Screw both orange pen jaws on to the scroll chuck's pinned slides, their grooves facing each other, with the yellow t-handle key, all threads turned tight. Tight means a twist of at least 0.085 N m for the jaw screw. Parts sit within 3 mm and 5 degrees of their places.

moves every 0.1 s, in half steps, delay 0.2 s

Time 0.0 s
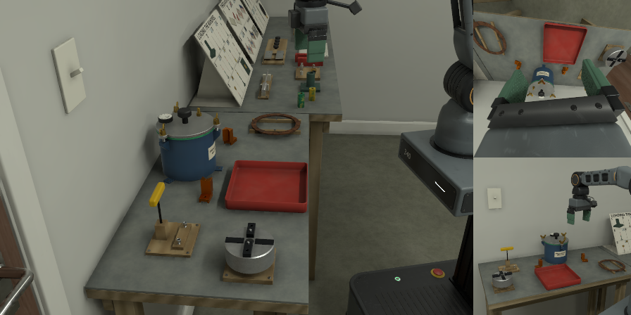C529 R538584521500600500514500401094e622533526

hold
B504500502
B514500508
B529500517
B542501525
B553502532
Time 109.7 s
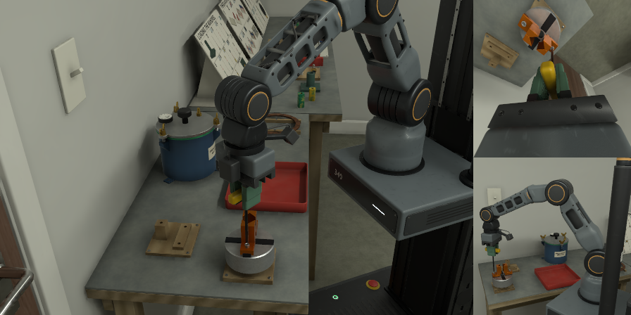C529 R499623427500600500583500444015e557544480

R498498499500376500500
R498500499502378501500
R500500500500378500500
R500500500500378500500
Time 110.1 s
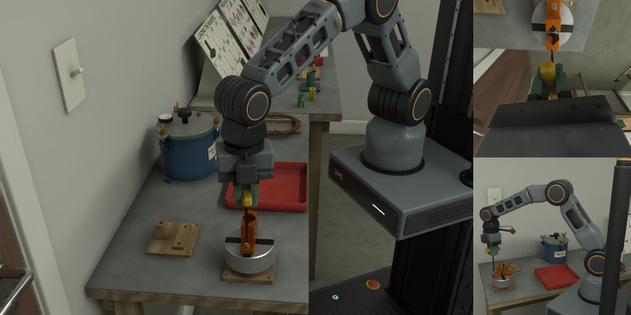C529 R498622427500600500592500540015e557544480

R498500499500376500500
R498500499500378500500
R501502498500386500500
R500506500500426500500
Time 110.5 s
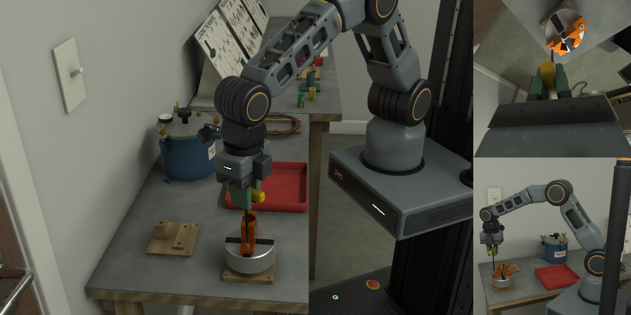C529 R498623427500600500538500592015e557544480

R500508500
R500508500
R500506500500500500500
hold
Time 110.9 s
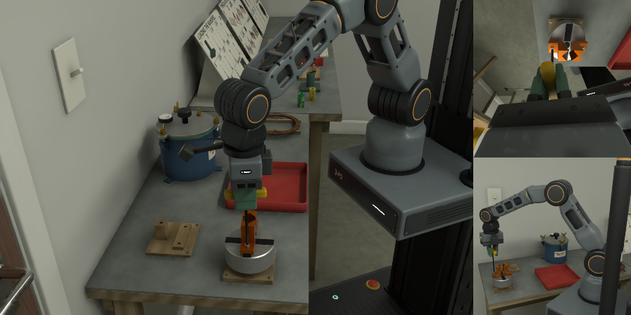C529 R498624427500600500496500600015e556545480

hold
hold
R500498500500546500500
R499498502500592500500
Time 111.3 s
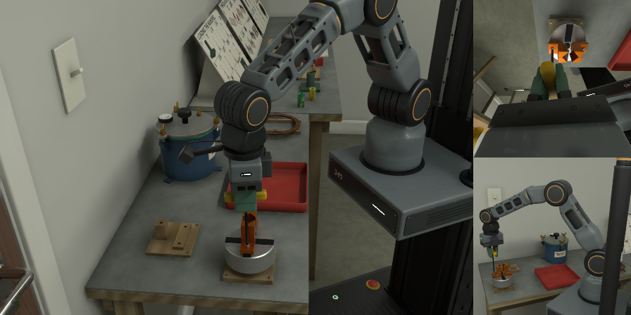C529 R498624427500600500495500600015e556545480

R501500503500612500500
R501500503500614500500
R502500501500614500500
R502500501500614500500
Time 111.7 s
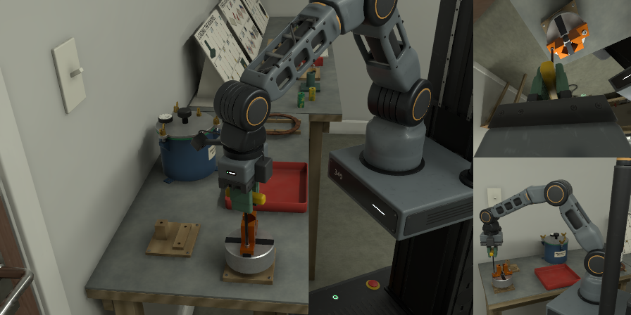C529 R498624427500600500563500578015e556545480

R502500501500614500500
R502500501500614500500
R502500501500614500500
R502500501500616500500
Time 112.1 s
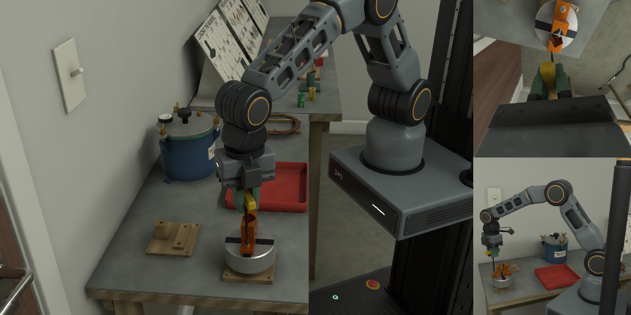C529 R498624427500600500600500497015e557544480

R502500501500616500500
R500500500501614498500
R501500498500614500500
R501500498500614500500
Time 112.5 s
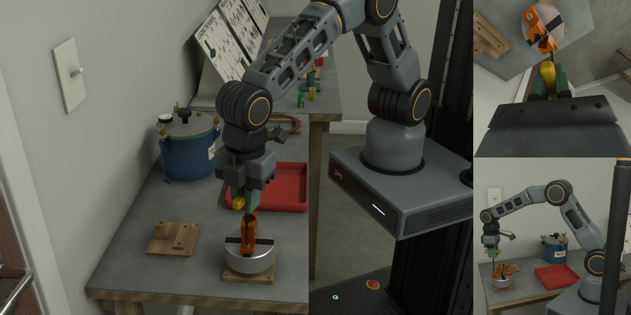C529 R499625427500600500573500432015e557544480

R503500499500614500500
R500500500498616499500
R500500500500616500500
R501500498500614500500
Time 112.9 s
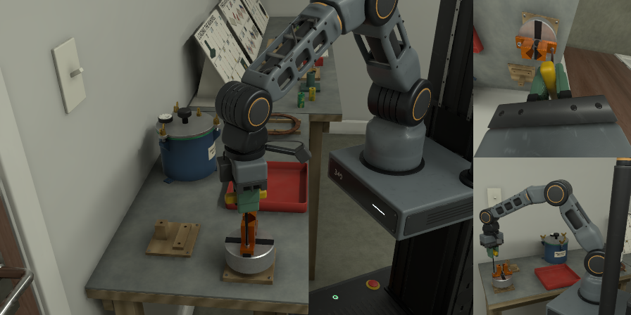C529 R499625427500600500500500400015e557545480

R501500498500614500500
R500500500500612500500
R500500500500592500500
R500498500500570500500
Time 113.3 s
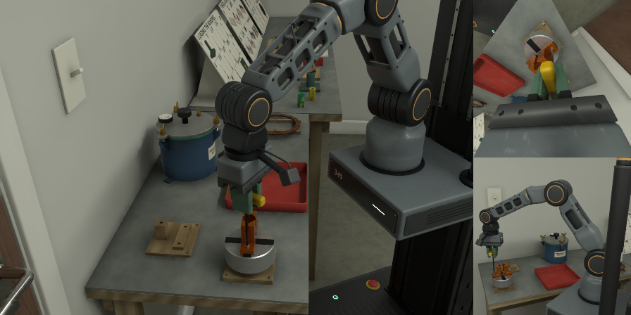C529 R499625427500600500427500432015e556545480

R500498500500558500500
R500498500500556500500
R500498500500556500500
R500498500500554500500
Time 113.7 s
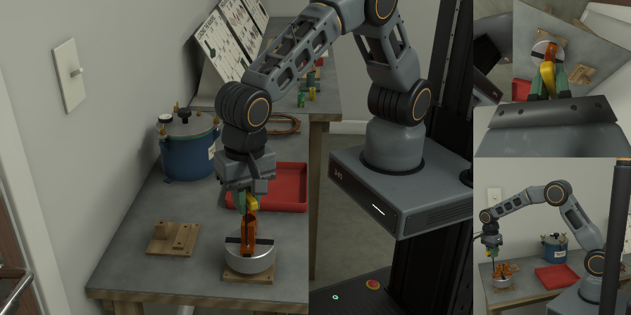C529 R498625427500600500404500472015e556545480

R500500500500496500500
hold
hold
R500500500500502500500
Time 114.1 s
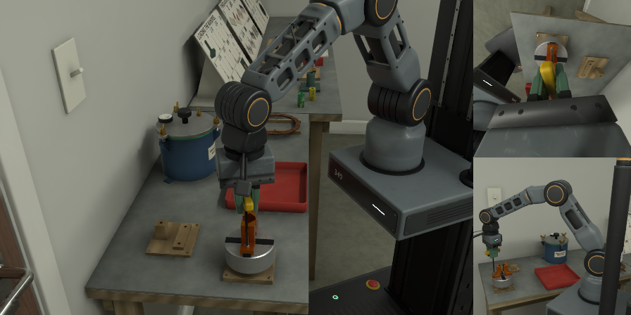C529 R498625427500600500402500480015e556545480

hold
hold
R500498500500512500500
R500498500500528500500
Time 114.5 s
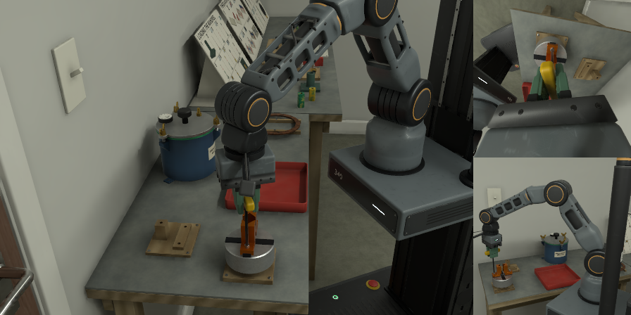C529 R498625427500600500402500481015e556545480

R500500500500540500500
R500500500500542500500
R500500500500532500500
R500500500500516500500
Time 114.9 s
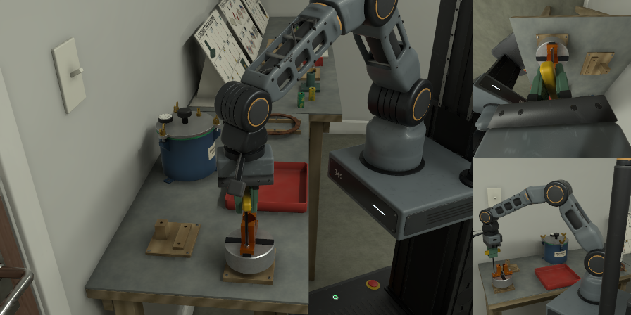C529 R498625427500600500400500504015e556545480

hold
hold
R500492500500490500500
R496480503500474500500
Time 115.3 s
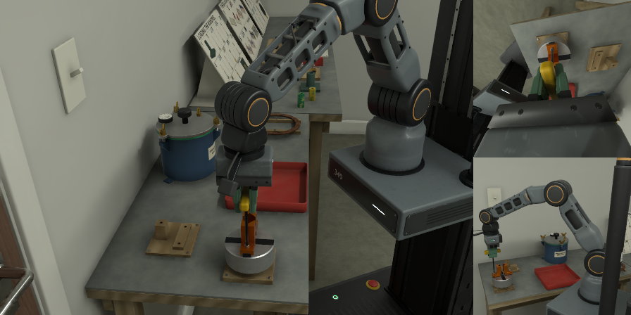C529 R498625427500600500401500511015e556545480

R481464507500448500500
R460462514500428500500
R438480519501412498500
R426498525501406498500
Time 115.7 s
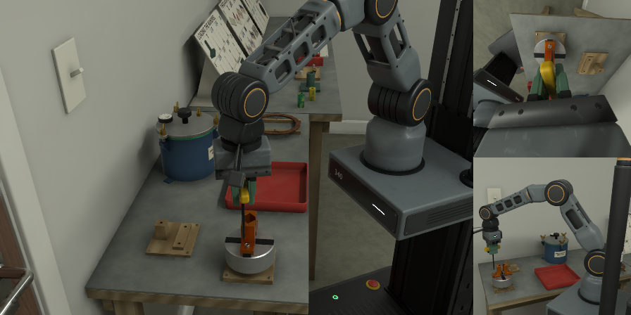C529 R494619428500600500403500478015e555545481

R420510529500402500500
R418512528500400500500
R420510529500400500500
R422510530500402500500
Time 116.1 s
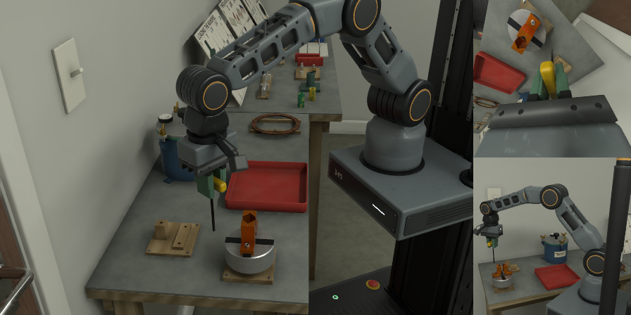C529 R478619433500600500439500421015e546551480

R431510534499402502500
R442510539500400500500
R454510547500400500500
R463510551500402500500
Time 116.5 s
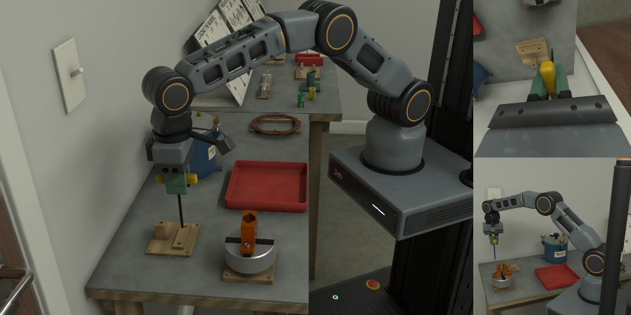C529 R464621440500600500506500400015e537560481

R468510554499402502500
R470510554500402500500
R471510557500402500500
R473512553500404500500
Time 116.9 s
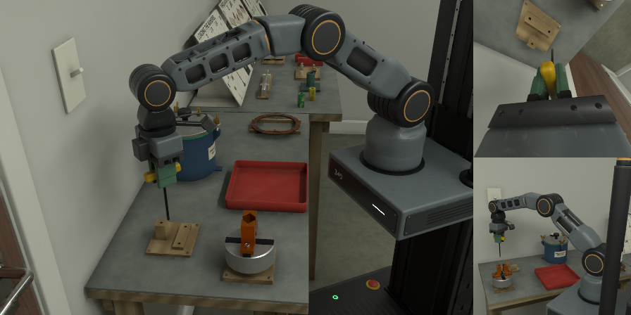C529 R457624451500600500569500428015e533562485

R476518546500418500500
R481524535502436501500
R489528519502464501500
R497524507500486500500
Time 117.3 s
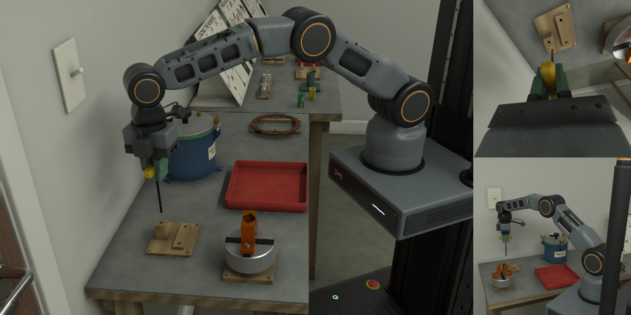C529 R451627461500600500598500479015e529564489

R500516500
hold
hold
hold
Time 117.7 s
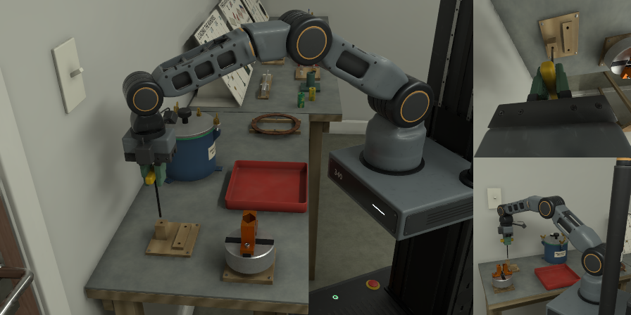C529 R451631461500600500599500485015e529565489

R500500500
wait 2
R500502500
R500506500
R500510500
R501510498
R501510498
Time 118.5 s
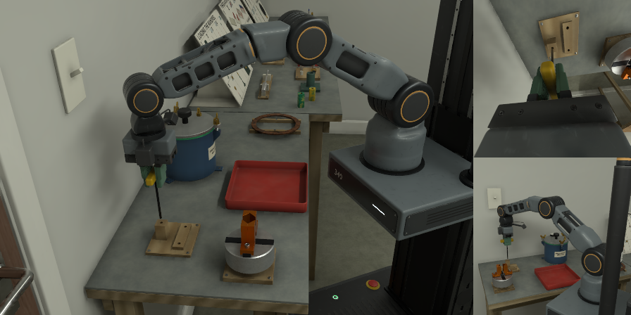C529 R451632461500600500599500485015e528565489

R500510500500498500500
R500510500
R500510500
R500510500
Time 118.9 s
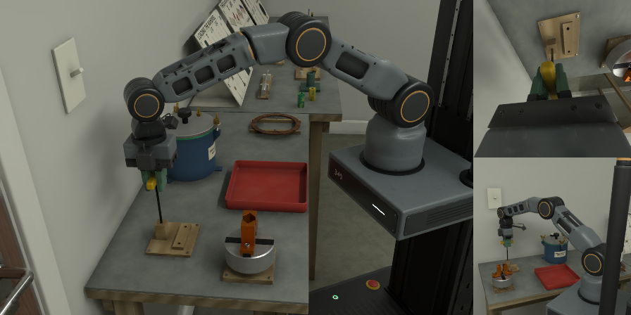C529 R451635461500600500599500485015e528566489

R500510500
R500510500
R500510500
R500510500
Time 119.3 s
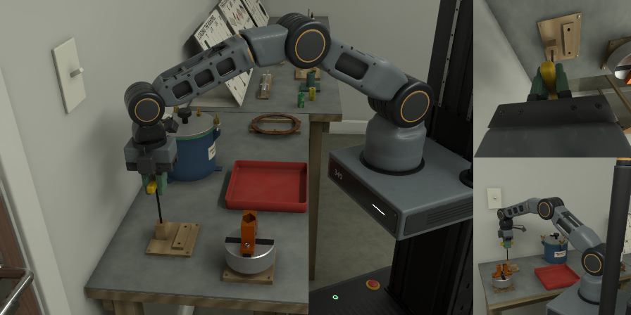C529 R451637461500600500599500485015e528566489

R500512500
R500512500
R500510500
R500510500
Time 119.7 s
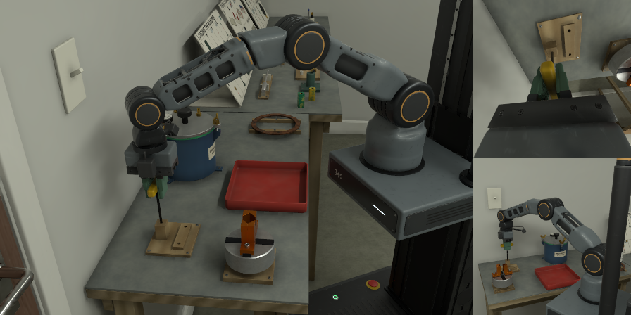C529 R451639461500600500599500485015e527567488

R500510500
R500510500
R500510500
R500510500
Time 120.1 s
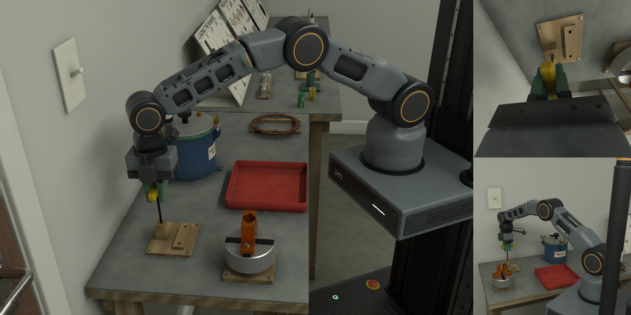C529 R451641461500600500599500485015e527568488

R500510500
R500510500
R500510500
R500510500
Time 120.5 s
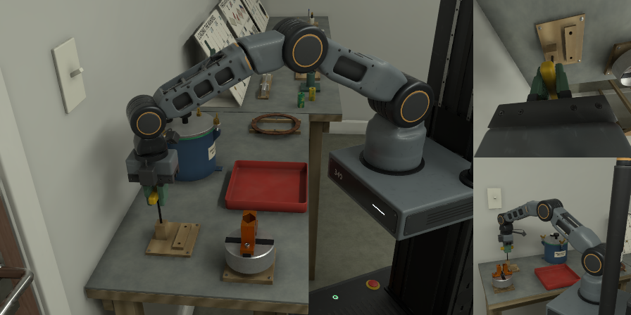C529 R451643461500600500599500485015e526569488

R500510500
R500510500
R500500500
hold
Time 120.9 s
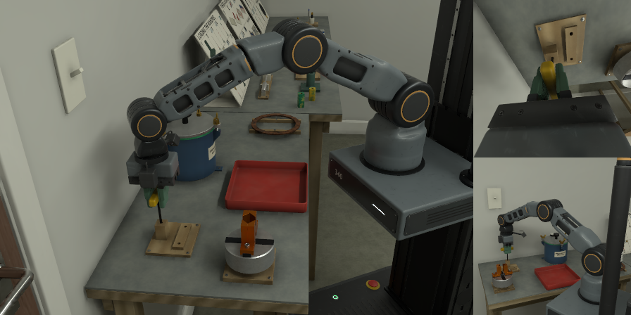C529 R451644461500600500599500485015e526569488

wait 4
R500500500500500500535
hold
hold
hold
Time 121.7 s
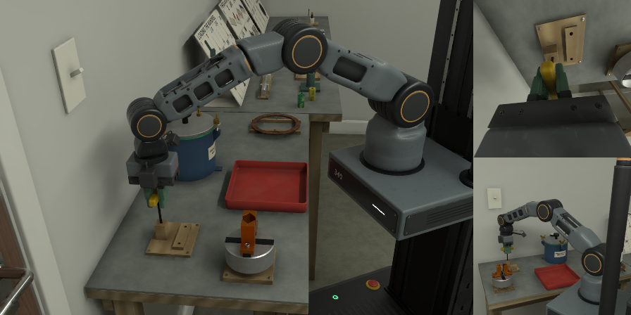C529 R451644461500600500599500485017e526569488

hold
hold
hold
hold
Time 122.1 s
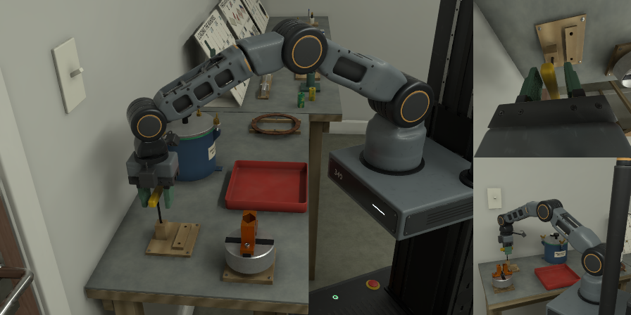C529 R451644461500600500599500485049e526569488

R500496500
R500484500
R502466501
R503440499
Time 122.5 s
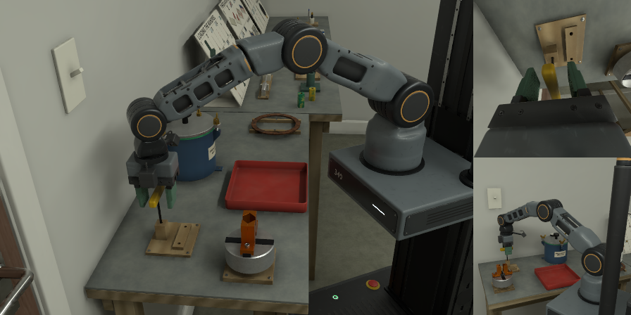C529 R451644461500600500599500485050e526569488

R512424499
R534422494
R553434492
R560454491
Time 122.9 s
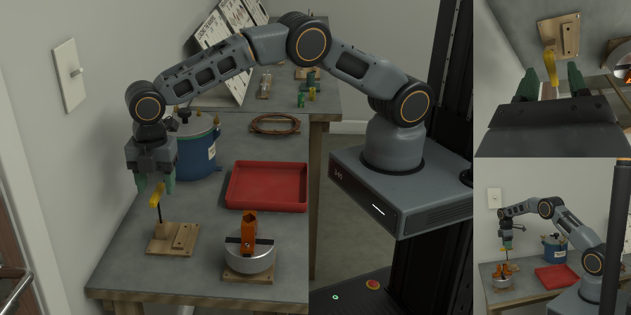C529 R453631461500600500599500485050e531561489

R553472492
R537484493
R521490497
hold
